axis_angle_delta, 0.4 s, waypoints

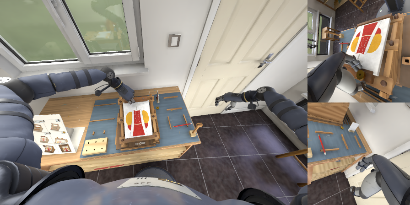R 582 -415 987, 0 0 -100, 59 81 0, 49, tips 15 15 124, 23 79 126, 6 79 125, -10 40 67, -21 39 60. L 549 228 1024, 41 11 -90, 46 84 31, 35, tips 14 -22 124, 23 -72 125, 7 -72 125, -10 -41 64, -21 -39 58. Base. Head 6 52. Camera 125 8 1559, 61 6 -79, 11 -99 0

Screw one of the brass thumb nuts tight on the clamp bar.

right position: 0.0 0.0 0.1; gripper: 4.9; thumb: 0.0 0.0 0.0; index: 0.0 0.0 0.0; middle: 0.0 0.0 0.0; little: 0.0 0.0 0.0
left position: 0.0 0.1 0.0; rotation: -0.42 -0.11 0.90 39.2; thumb: 0.0 0.0 0.0; index: 0.0 0.0 0.0; middle: 0.0 0.0 0.0; ring: 0.0 0.1 0.1; little: 0.0 0.0 0.1
base: 0.0 0.0 0.0
